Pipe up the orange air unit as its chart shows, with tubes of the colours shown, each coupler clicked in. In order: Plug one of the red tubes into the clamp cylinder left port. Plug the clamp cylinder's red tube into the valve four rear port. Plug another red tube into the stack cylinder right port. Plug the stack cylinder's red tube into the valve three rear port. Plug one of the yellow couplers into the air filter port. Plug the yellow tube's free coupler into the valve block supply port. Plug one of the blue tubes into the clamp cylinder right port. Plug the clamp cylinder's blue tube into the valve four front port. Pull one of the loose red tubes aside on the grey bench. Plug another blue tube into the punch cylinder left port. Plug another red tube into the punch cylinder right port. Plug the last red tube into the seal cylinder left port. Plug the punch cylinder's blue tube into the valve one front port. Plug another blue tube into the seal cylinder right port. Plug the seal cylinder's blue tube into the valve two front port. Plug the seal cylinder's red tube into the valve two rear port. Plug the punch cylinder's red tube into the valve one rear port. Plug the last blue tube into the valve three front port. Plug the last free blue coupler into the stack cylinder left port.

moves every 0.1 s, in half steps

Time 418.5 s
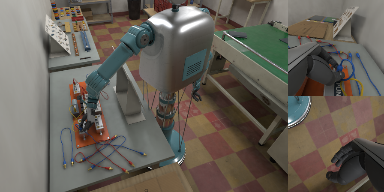C542 R625800570559570461463567564025t515527624i521567625m504567626e605681555 L403735432441565452438502579000t518464623i517443625m507456563e437650440

hold
hold
hold
hold
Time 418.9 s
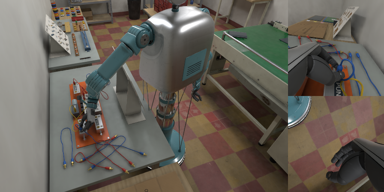C542 R625800570559570461463567564025t515527624i521567625m504567626e605681555 L403735432441565452438502579000t518464623i517443625m507456563e437650440

hold
hold
hold
hold
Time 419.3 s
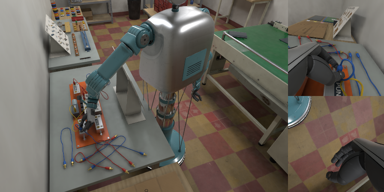C542 R625800570559570461463567564025t515527624i521567625m504567626e605681555 L403735432441565452438502579000t518464623i517443625m507456563e437650440

hold
L500516506
hold
L500518508
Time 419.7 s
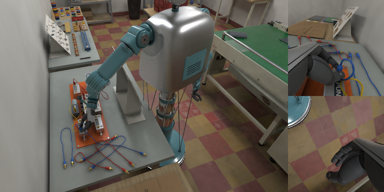C542 R625800570559570461463567564025t515527624i521567625m504567626e605681555 L403735432441565452438502579000t518464623i517443625m507456563e437650440

hold
L501518509
L499518510
L500518508
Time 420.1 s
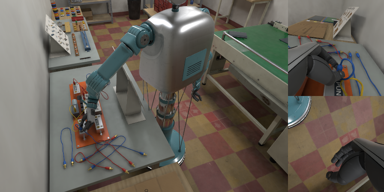C542 R625800570559570461463567564025t515527624i521567625m504567626e605681555 L403735432441565452438502579000t519463623i517442626m507456563e438651441

L500518506
hold
L503516505
hold
